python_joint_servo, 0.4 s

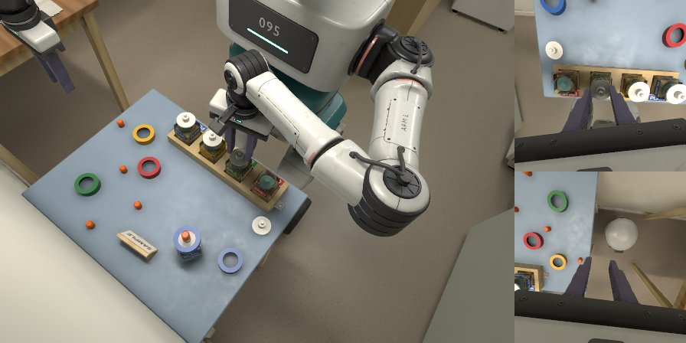R joints 91 72 -79 105 -86 102 -146, 420 -384 179, 0 0 -100, -1 -100 0, 36. L joints 98 22 -92 129 -84 86 -61, 276 43 133, 0 0 -100, 22 -98 0, 36. Torso joints 344. Base. Camera 608 272 800, -42 -22 -88, -60 79 9
right.servo_j([1.591, 1.257, -1.373, 1.836, -1.506, 1.778, -2.542])
right.gripper.move(0.036)
left.servo_j([1.711, 0.375, -1.603, 2.246, -1.461, 1.502, -1.058])
left.gripper.move(0.036)
torso.move(0.344)
base.move(0.000, 0.000, 0.000)

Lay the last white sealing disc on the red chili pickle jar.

right.servo_j([1.591, 1.257, -1.373, 1.835, -1.506, 1.778, -2.543])
left.servo_j([1.726, 0.594, -1.599, 2.263, -1.436, 1.532, -1.259])
